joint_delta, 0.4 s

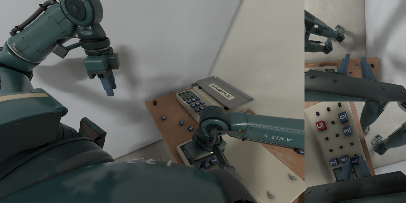R joints 91 15 -103 117 -85 88 -130, 282 -42 76, -14 -19 -97, -78 63 -2, 21. L joints 104 85 -68 134 119 -114 3, 259 320 279, -1 -1 -100, 80 60 -2, 32. Torso joints 383. Base. Camera 98 45 495, 60 39 -70, 55 -84 0

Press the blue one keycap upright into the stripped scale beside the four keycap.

R495501494508500506464489 B500500500
